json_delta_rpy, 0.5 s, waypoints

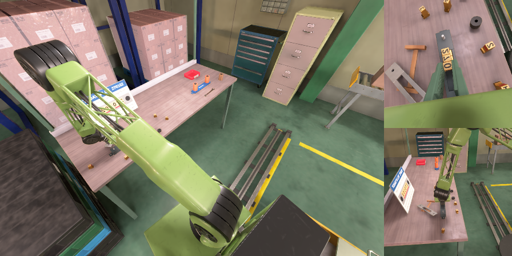R 821 98 55, 12 -63 -77, -98 -19 0, 18. Base. Camera 3 145 886, 53 -42 -73, -62 -78 0

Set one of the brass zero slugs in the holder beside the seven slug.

{"arm": {"position": {"x": 0.3, "y": -0.5, "z": -2.9}, "grip": 0.09}}
